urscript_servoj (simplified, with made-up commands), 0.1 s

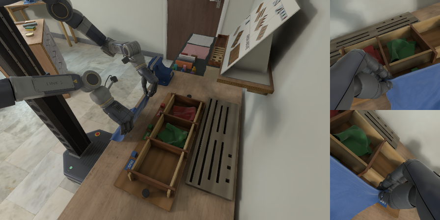R joints 27 87 -111 90 45 -63 80, 564 -109 160, 2 -10 -99, 100 0 2, 0, tips 14 43 124, 24 50 125, 4 50 126, -13 47 122, -27 49 110. L joints 43 39 -65 92 36 -63 36, 563 108 160, 1 -40 -92, -100 0 -1, 0, tips 16 -44 124, 24 -52 126, 3 -48 126, -12 -47 122, -28 -49 109. Torso joints 740. Base. Camera 854 -438 720, -23 64 -74, 94 35 1
right: servoj([0.4721, 1.5215, -1.9370, 1.5715, 0.7885, -1.0912, 1.3961])
right: rq_move(255)
right: set_thumb([0.014, 0.043, 0.124])
right: set_index([0.024, 0.050, 0.125])
right: set_middle([0.004, 0.050, 0.126])
right: set_ring([-0.013, 0.047, 0.122])
right: set_little([-0.027, 0.049, 0.110])
left: servoj([0.7533, 0.6758, -1.1333, 1.6010, 0.6313, -1.0979, 0.6230])
left: rq_move(255)
left: set_thumb([0.016, -0.044, 0.124])
left: set_index([0.024, -0.052, 0.126])
left: set_middle([0.003, -0.048, 0.126])
left: set_ring([-0.012, -0.047, 0.122])
left: set_little([-0.028, -0.049, 0.109])
set_torso([0.740])
set_base([0.000, 0.000, 0.0000])

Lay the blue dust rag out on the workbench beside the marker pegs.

right: servoj([0.4656, 1.4899, -1.9529, 1.5473, 0.7238, -1.0699, 1.4253])
right: set_thumb([0.017, 0.064, 0.116])
right: set_index([0.020, 0.037, 0.120])
right: set_middle([0.005, 0.042, 0.122])
left: servoj([0.7526, 0.6519, -1.1401, 1.5704, 0.6095, -1.0338, 0.5986])
left: set_thumb([0.018, -0.064, 0.116])
left: set_index([0.020, -0.039, 0.121])
left: set_middle([0.005, -0.042, 0.123])
